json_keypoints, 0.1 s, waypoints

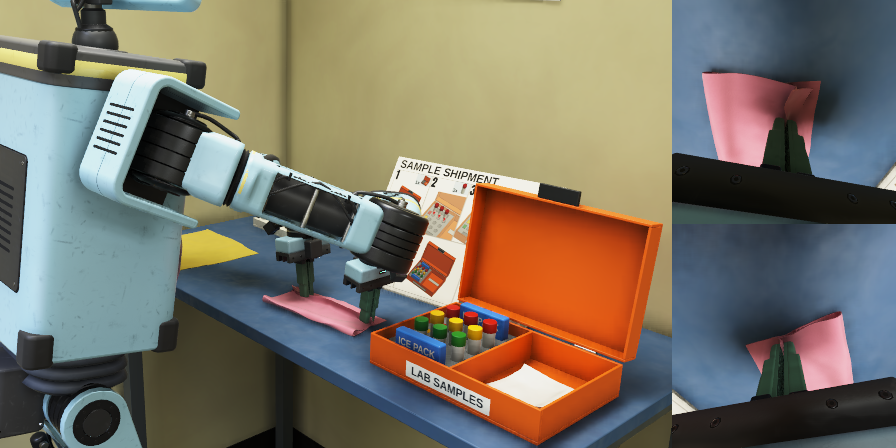R 476 -160 19, 0 14 -99, -100 0 0, 3. L 466 18 20, 0 -14 -99, 100 1 0, 2. Base. Camera -534 -1215 636, 63 72 -28, 76 -65 2
{"right": {"points": [475.8, -176.3, 138.2, 487.7, -159.7, 19.4, 464.9, -159.7, 19.3]}, "left": {"points": [465.8, 34.3, 138.6, 476.9, 18.2, 19.7, 454.8, 17.9, 19.7]}, "base": [0.0, 0.0, 0.000]}

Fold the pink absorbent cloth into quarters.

{"right": {"points": [475.3, -176.6, 136.2, 487.0, -160.2, 17.4, 464.7, -160.2, 17.3]}, "left": {"points": [464.5, 33.5, 136.0, 475.8, 18.2, 17.0, 454.5, 18.0, 16.9]}, "base": [0.0, -0.2, 0.000]}
